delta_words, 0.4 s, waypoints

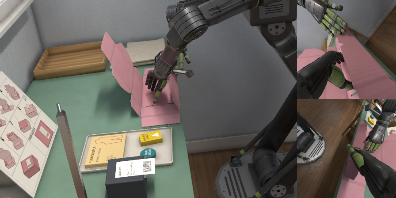R 42 759 1798, -1 97 25, -16 25 -96, 28, tips 56 104 74, 26 141 100, 5 153 102, -12 146 97, -42 125 82. L -81 801 1592, -41 91 3, -2 2 -100, 83, tips 15 2 124, 20 -97 125, 4 -96 125, -12 -97 122, -28 -96 107. Base. Camera 1598, -6 46 89, 99 14 0

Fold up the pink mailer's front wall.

R left 26 down 6 near 1 tipaway 12 cw 1 tipright 2 close 1i501503496m500500500r493499501l502498502 L right 2 down 9 near 3 tipnear 1 close 5t501499500i505506501m500500500r499501500l500499500 B500500500
